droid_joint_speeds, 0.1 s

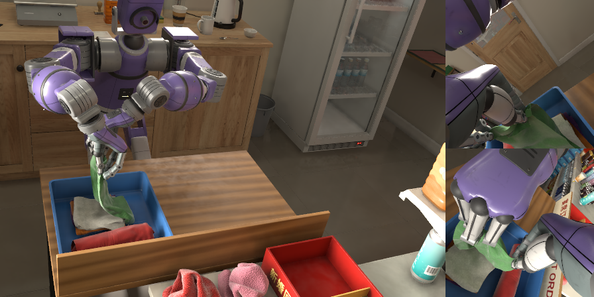R joints 132 28 -83 44 112 -92 -72, 644 -199 210, 8 -19 -98, 0 98 -19, 0, tips 15 40 125, 19 53 126, 4 49 126, -13 47 122. L joints 125 3 -78 66 107 -57 -33, 553 -196 210, 10 -19 -98, 1 98 -19, 0, tips 12 -37 125, 17 -50 125, 4 -52 126, -12 -47 122. Torso joints 338. Base. Camera 1634 -404 927, -75 41 -52, 39 91 16

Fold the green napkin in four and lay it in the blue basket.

[-0.09, 0.06, -0.04, 0.00, -0.04, 0.05, -0.10, 1.00, 0.000, 0.000, 0.000, 0.000, 0.000, 0.000, 0.000, 0.000, 0.000, 0.000, 0.000, 0.000, -0.13, -0.11, -0.04, -0.09, -0.04, 0.14, -0.06, 1.00, 0.000, 0.000, 0.000, 0.000, 0.000, 0.000, 0.000, 0.000, 0.000, 0.000, 0.000, 0.000, 0.009, 0.000, 0.000, 0.00]
